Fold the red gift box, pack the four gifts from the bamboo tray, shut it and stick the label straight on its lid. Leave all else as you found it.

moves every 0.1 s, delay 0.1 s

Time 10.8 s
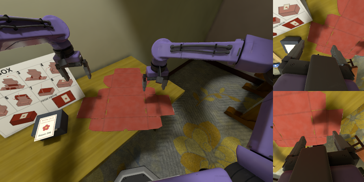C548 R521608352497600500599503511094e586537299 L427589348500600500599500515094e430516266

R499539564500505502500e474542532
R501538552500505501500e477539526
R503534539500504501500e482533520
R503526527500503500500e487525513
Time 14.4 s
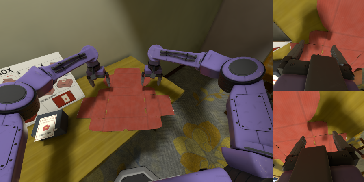C548 R522627373496600500600504503094e576554310 L442626371504600500600496503094e416561291

R500538499e499518505 L500539500
R500534499 L500535500501501501500
R500525500 L500526500
R500518500 L501518500
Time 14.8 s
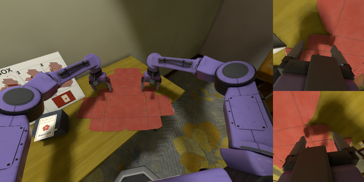C548 R522638373496600500600504503094e576559311 L442638371504600500600496503094e416566292

R500512500 L501512500500500500500
R500510500 L500510500
hold
hold
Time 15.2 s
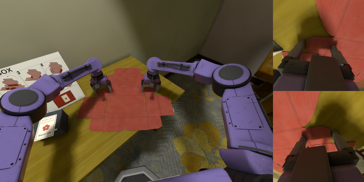C548 R522641373496600500600504503094e575560312 L442641371503600501600497503094e417567293

hold
R500505500499500497500 L502503500
R500504500500500495500 L505500500
R500504500500500495500 L508500500
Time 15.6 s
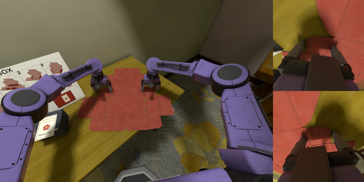C548 R522641374498600500600502503094e574560313 L442641371502600500600498503094e417567293

L510499500500500499500
L509498501500500503500
L506495501500500507500
L508486501500500502500e503496501
